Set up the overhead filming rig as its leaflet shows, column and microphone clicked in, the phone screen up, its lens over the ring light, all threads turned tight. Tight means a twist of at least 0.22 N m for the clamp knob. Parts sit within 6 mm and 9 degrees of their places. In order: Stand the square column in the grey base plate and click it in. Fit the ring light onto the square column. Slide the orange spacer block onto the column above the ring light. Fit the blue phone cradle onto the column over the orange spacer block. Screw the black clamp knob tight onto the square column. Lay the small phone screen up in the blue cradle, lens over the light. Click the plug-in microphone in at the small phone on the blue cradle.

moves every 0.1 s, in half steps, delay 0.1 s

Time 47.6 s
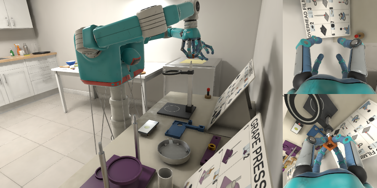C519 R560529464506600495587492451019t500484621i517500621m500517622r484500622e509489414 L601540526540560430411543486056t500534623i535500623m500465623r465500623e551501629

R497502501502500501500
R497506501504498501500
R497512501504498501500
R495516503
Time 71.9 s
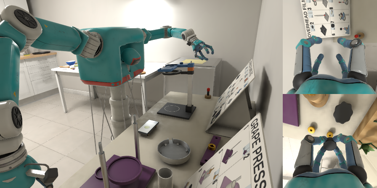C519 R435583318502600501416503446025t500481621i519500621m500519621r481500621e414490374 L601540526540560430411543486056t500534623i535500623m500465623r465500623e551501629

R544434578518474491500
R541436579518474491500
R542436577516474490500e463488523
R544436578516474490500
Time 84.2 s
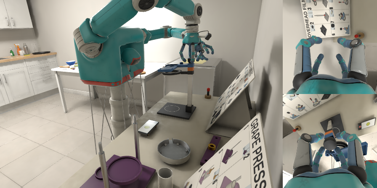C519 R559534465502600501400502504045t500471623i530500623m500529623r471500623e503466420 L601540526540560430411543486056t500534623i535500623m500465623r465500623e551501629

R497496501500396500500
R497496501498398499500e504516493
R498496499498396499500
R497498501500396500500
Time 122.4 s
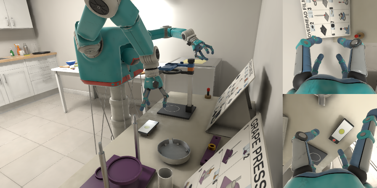C519 R509576426507600495424509564072t500457624i595500610m500542623r408500613e476473385 L601540526540560430411543486056t500534623i535500623m500465623r465500623e551501629

R467558504505482510500e506560483
R477538501504488506500e501540490
R487520502501494503500
R493508502499498502500
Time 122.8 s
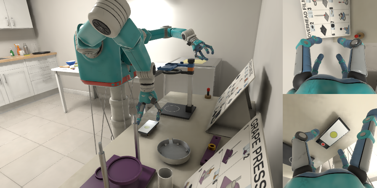C519 R502590427501600500415501553072t500457624i595500610m500542623r408500612e478485382 L601540526540560430411543486056t500534623i535500623m500465623r465500623e551501629

hold
hold
hold
hold
R499504502
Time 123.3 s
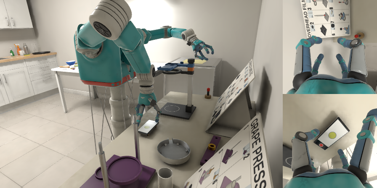C519 R501591427500600500414500552072t500457624i595500610m500542623r408500612e479486382 L601540526540560430411543486056t500534623i535500623m500465623r465500623e551501629

R497512503
R496522505
R496530505503500499500
R499532504
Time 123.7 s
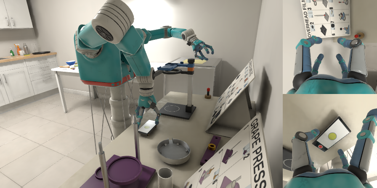C519 R501595428500600500414500552072t500457624i595500610m500542623r408500612e480489382 L601540526540560430411543486056t500534623i535500623m500465623r465500623e551501629

R497528503
R499522502
R499512502
R497504501
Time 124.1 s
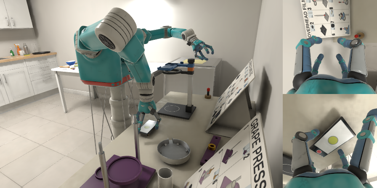C519 R501601429500600501415500552072t500457624i595500610m500542623r408500612e481495381 L601540526540560430411543486056t500534623i535500623m500465623r465500623e551501629

R498500499
hold
Rt500505500i501500499m500496500
Rt500512500m500488500
Rt500512500m500488500
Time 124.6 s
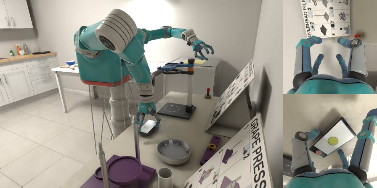C519 R501602428500600501415500552071t500458624i595500610m500542623r408500612e481496381 L601540526540560430411543486056t500534623i535500623m500465623r465500623e551501629

Rt500505500m500495500
Rt500509497i500500499m500487496r497500497
Rt500522491i498500501m500470487r499500499
Rt500533482i496500503m500456473r502500501
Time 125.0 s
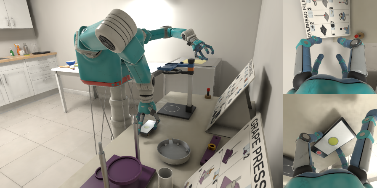C519 R501602428500600501415500552054t500467623i594500611m500534623r408500612e481496381 L601540526540560430411543486056t500534623i535500623m500465623r465500623e551501629

Rt500533482i495500504m500455472r504500503
Rt500533482i496500503m500454471r504500503
Rr502500502
Ri498500501
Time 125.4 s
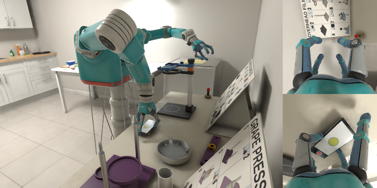C519 R501602428500600501415500552051t500469622i586500617m500534622r414500617e481496381 L601540526540560430411543486056t500534623i535500623m500465623r465500623e551501629

Rr501500500
hold
Rr502500501
R499488502i503500498r505500503
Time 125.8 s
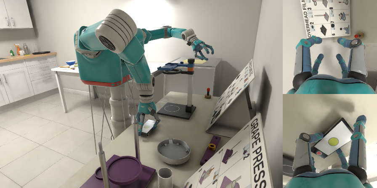C519 R501602428500600501415500552051t500469622i581500620m500534622r416500618e481496381 L601540526540560430411543486056t500534623i535500623m500465623r465500623e551501629

R499478502e499480502
R500466500500498500500
R499456502500494500500
R501448503500488500500
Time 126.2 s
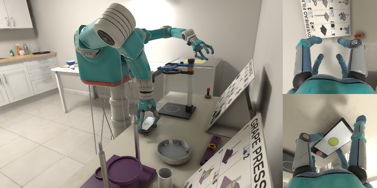C519 R501598429500600501414500551051t500469622i581500620m500534622r420500620e481492382 L601540526540560430411543486056t500534623i535500623m500465623r465500623e551501629

R503444503499482502500
R505448504499474502500e494452511
R506450506500466500500e496454513
R506452506500462500500e494458513
